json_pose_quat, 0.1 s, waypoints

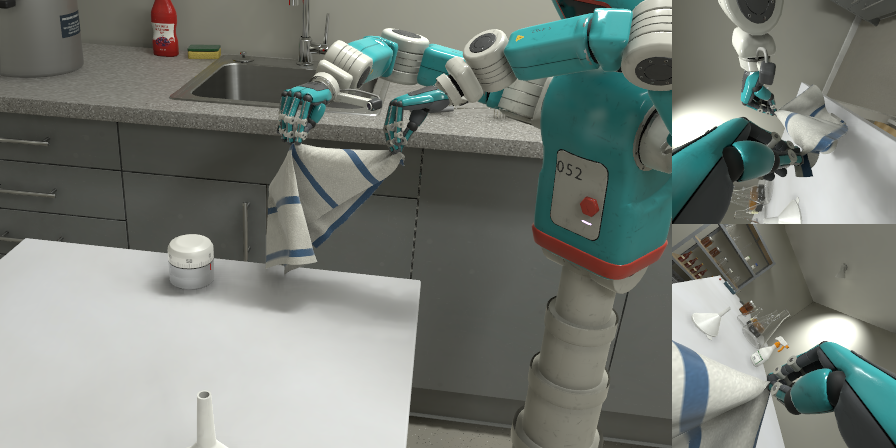R 475 -179 1128, 55 24 -80, 73 32 61, 0, tips 8 26 81, 14 30 82, 3 29 82, -8 28 80, -18 30 72. L 370 -97 1124, 39 5 -92, -66 72 -24, 0, tips 12 -27 83, 15 -34 83, 5 -31 84, -8 -28 80, -18 -30 72. Camera 996 592 1452, -55 -71 -43, -80 60 4
{"right": {"position": [0.475, -0.179, 1.128], "rotation": [0.174, 0.518, 0.794, 0.268], "gripper": 0.000, "thumb": [0.008, 0.026, 0.081], "index": [0.014, 0.030, 0.082], "middle": [0.003, 0.029, 0.082], "ring": [-0.008, 0.028, 0.080], "little": [-0.018, 0.030, 0.072]}, "left": {"position": [0.370, -0.097, 1.124], "rotation": [0.195, -0.373, 0.905, -0.053], "gripper": 0.000, "thumb": [0.012, -0.027, 0.083], "index": [0.015, -0.034, 0.083], "middle": [0.005, -0.031, 0.084], "ring": [-0.008, -0.028, 0.080], "little": [-0.018, -0.030, 0.072]}}

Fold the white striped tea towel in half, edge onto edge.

{"right": {"position": [0.485, -0.165, 1.113], "rotation": [0.177, 0.516, 0.792, 0.273], "thumb": [0.011, 0.036, 0.076], "index": [0.013, 0.024, 0.079], "middle": [0.003, 0.027, 0.081], "little": [-0.018, 0.031, 0.072]}, "left": {"position": [0.374, -0.080, 1.094], "rotation": [0.194, -0.376, 0.904, -0.055], "thumb": [0.011, -0.046, 0.076], "index": [0.012, -0.021, 0.077], "middle": [0.004, -0.025, 0.081], "ring": [-0.008, -0.029, 0.080]}}
